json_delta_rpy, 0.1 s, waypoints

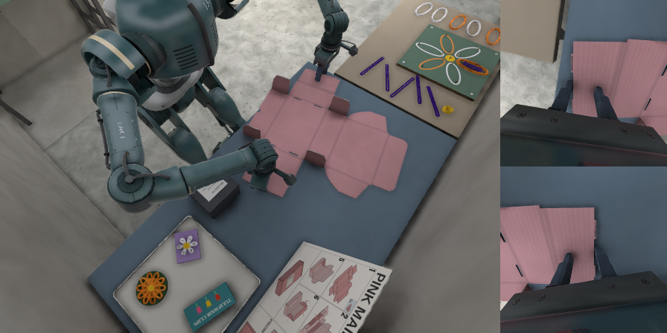R 448 -162 15, -2 6 -100, 28 -96 -7, 41. L 392 350 15, 1 -7 -100, -7 -100 7, 41. Base. Camera 614 -436 782, -27 35 -90, 83 56 -4

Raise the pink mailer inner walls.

{"right": {"position": {"x": -1.3, "y": 3.9, "z": 3.6}, "rotation": {"roll": 1.5, "pitch": -2.0, "yaw": -0.1}}, "left": {"position": {"x": -0.1, "y": -3.7, "z": 4.2}, "rotation": {"roll": -0.8, "pitch": -2.4, "yaw": 0.1}}, "base": {"forward": -0.4, "left": 0.0, "turn_left": 0.0}}
